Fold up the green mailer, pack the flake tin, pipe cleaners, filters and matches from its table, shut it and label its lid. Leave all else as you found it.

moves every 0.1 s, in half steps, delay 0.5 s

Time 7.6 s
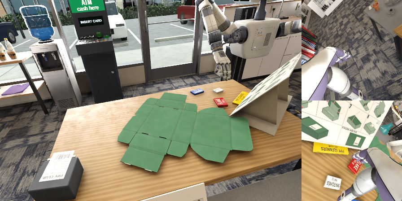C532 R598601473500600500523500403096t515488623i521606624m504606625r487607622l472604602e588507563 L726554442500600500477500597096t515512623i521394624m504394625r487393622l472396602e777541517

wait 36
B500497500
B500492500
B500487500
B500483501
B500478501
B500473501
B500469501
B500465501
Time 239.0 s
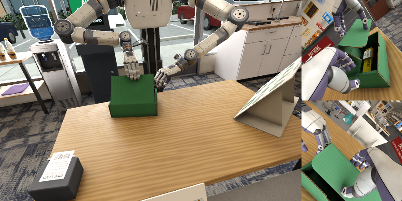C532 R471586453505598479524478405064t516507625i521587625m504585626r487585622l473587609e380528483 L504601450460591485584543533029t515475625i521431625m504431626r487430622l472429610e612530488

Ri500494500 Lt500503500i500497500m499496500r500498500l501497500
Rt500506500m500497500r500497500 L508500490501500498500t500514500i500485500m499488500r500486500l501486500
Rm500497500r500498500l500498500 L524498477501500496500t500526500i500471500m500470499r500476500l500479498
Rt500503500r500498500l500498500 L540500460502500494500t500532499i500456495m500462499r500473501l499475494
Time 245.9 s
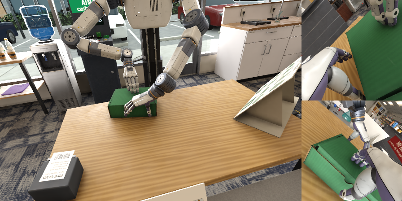C532 R468610459506597475522474406082t515500624i521596625m504597625r487594622l472593608e382538490 L474620413479598501598521496096t515512623i521396624m504394625r487393622l472397603e549526455

R500494500500500500500t500510500i500490500m500491500r500493500l500492502 L501496498t500492501i500513501m500508500r500508500l500507504
R496470499496500500500t500514500i500487500m500488500r500489500l500488502 L501484498t500489501i500516501m500512500r500512500l500510505
R488442491491502501500t500514500i500487500m500488500r500489500l500487501 L501470498t500487501i500514501m500512500r500512500l500510505
R478418485489504500500t500512500i500487500m500488500r500489500e469462503 L501456496t500488500i500512500m500512500r500512500l500511503
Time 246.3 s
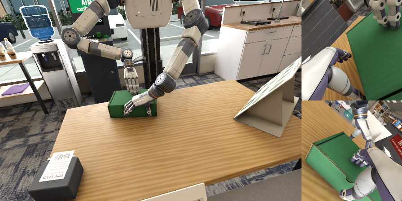C532 R468611459505597477522477405079t515500624i521594625m504595625r487594622l472594608e383538489 L474620413479598501598521496096t515512623i521394624m504394625r487393622l472397603e549526455

R463410479486504499500t500510500i500488500m500488500r500488500l500493499e460452510 L500448496t500488500i500513500m500512500r500512500l500511502
R439424474477506499500t500509500i500488500m500488500r500488500l500489500e447450531 L500446496t500488500i500511500m500512500r500512500l500514501
R420442468472508500500t500509500i500496500m500493500r500488500e442450548 L501446496t500488500i500512500m500512500r500512500l500512500e528462490
R411456464470508499500t500504500i500496500m500495500r500494500l500496500e444448555 L502444501t500489500i500512500m500512500r500512500l500511500
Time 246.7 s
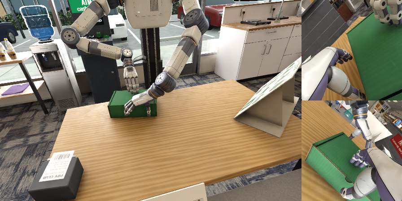C532 R468608459505597477522476405064t515507624i521586625m504587625r487588622l473586610e382537489 L474618413479598501598521496088t515505624i521405625m504400625r487400622l472403606e550525455

R407464458472508500500t500502500i500497500m500497500r500496500l500498500e449448557 L506444502t500490500i500512500m500512500r500512500l500511500
R412470452474506500500t500503500i500497500m500497500e458450552 L509448506t500491500i500512500m500512500r500512500l500512500
R418474441477506499500t500505499e469458539 L513450512t500490500i500505500m500512500r500512500l500505500
R429482424478506500500t500500501e484472517 L517452516500500496500t500490500i500505500m500505500r500505500l500505500
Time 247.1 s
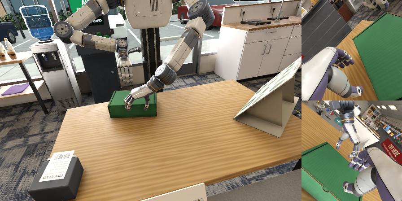C532 R460591454504594465519465408036t515521624i521571625m504572625r487574622l473575609e373528492 L474608412479598501598521496058t515491624i521420625m504415625r487415622l472417609e554516451

R443490411478506500500t500504499i500497499m500498499e497490497 L520454519499500491500t500494500m500506500r500505500e523440496
R458496401481504499500t500499500i500500501m501500500e508502480 L522456522500500489500t500496500e522442498
R465500398485504500500i500501500m500501500e514508469 L525460525502500490500t500499499i500502499m500502499
R466502396487504501500e519510464 L526460527501500492500t500492498i500505499m500502499
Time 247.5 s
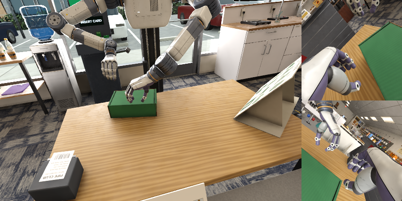C532 R443583446503586449514449415027t515525624i521567625m504567625r487567622l473569609e363517504 L475598412479598501598521496035t515480624i521432626m504428625r487428622l472430610e560507450

R468500397487504499500e521512463 L526460527499500491500t500498500i500501500m500501500
R468502397486504499500e524516460 L526460527499500491500t500494499i500503500m500502500
R467500399485504500500e527518459 L524460527501500492500t500502501i500497500m500500501
R467502399485504500500m500499500e530518458 L524462527501500492500i500498500
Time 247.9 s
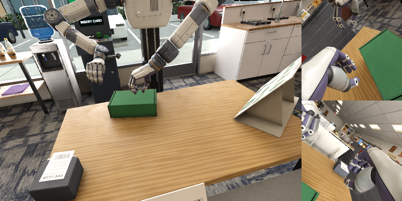C532 R428580426501576435511435425021t515529624i521565625m504565625r487567622l473568610e361514504 L479587417484599500599516496017t515470625i521439626m504438626r487437622l472437610e565495449

R467500399487504499500e536520454 L524462527501500492500m500499500
R468502397487504499500e541522452 L526460527499500491500
R470500402487504501500e545524451 L524462527501500492500
R475500421489504500500e542520461 L520470521500500494500
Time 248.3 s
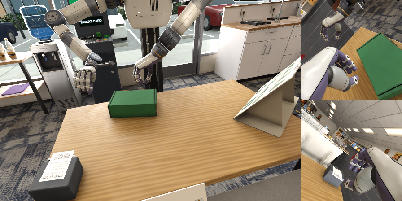C532 R421579404499569428509428431024t515527624i521566625m504567625r487567622l473568610e365516497 L485578423491600500599509496010t515466624i521441625m504440625r487438622l472437610e569482450

R483500446492502499500e531512471 L514480514500500496500
R493502475496502500500e517508485 L506490507
R499500493
hold
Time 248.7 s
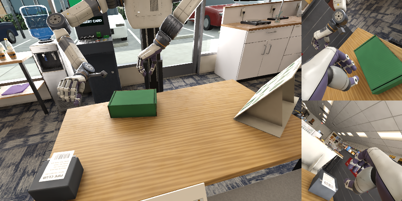C532 R414580382498562421507421438024t515527624i521566625m504566625r487567622l473568610e373520487 L490570428496600500600504497013t515467624i521439625m504439625r487438622l472437610e571469453

L500500500
hold
hold
R502502501
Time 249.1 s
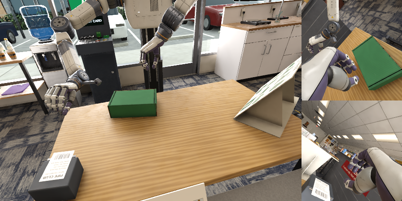C532 R410579369496557418506418443024t515527624i521567625m504566625r487567622l473568610e379523481 L493565432500600499600500497013t515467624i521439625m504439625r487438622l472437610e571462455

hold
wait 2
R500502500 L500502500
R500510500e500510500 L500510500e500510500
R500524500e500524500 L500524500e500524500
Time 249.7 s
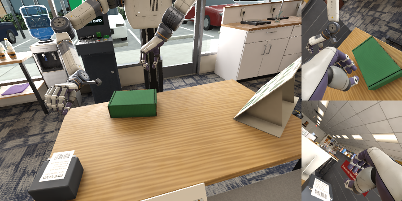C532 R410579369496557418506418443024t515527624i521567625m504566625r487567622l473568610e379523481 L493565432500600500600500497013t515467624i521439625m504439625r487438622l472437610e571462455

R500540500e500540500 L500540500e498540499
R500552500e503548499 L500550500e499548497
R500554500e504550500 L500554500e499552497
R500546500e502544501 L500548500e499546497
R500540500e500542500 L500542500e500542500
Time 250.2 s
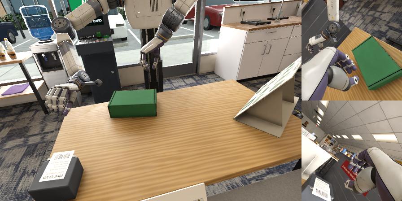C532 R410581370496556418506418443024t515527624i521567625m504566625r487567622l473568610e380524481 L493567432500600499600500497013t515467624i521439625m504439625r487438622l472437610e571463455

R500540500e500542500 L500540500e500542500
R500542500e500542500 L500542500e500542500
R500540500e500540500 L500540500e500540500
R500538500e500538500 L500538500e500538500
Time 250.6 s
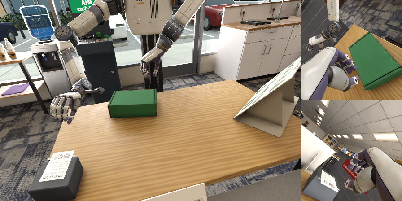C532 R410592370496557418506418443024t515527624i521567625m504566625r487567622l473568610e380533481 L493577432500600500600500497013t515467624i521439625m504439625r487438622l472437610e571472455

R500536500e498538499 L500534500e500536500
R500528500e493534501 L500528500e500532504
R500514500
hold
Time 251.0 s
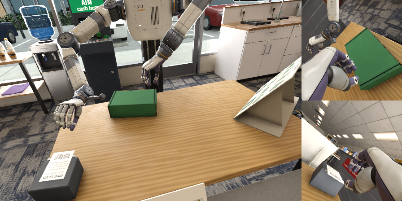C532 R410600370496557418506418443024t515527624i521567625m504566625r487567622l473568610e380542481 L493586432500600500600500497013t515467624i521439625m504439625r487438622l472437610e571482454

hold
hold
hold
R491512475
